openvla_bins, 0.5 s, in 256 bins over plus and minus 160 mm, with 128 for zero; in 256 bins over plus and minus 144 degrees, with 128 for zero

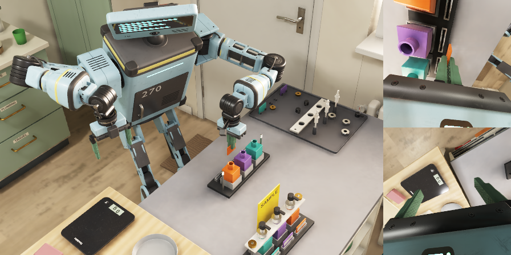R -270 71 1585, 6 78 63, 83 -38 40, 110. L 165 74 1888, 6 78 63, -77 -37 53, 4. Base. Camera 1362, -6 -77 -63

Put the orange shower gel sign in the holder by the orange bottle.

128 128 128 128 128 128 255 94 177 88 128 128 128 1 128 128 128
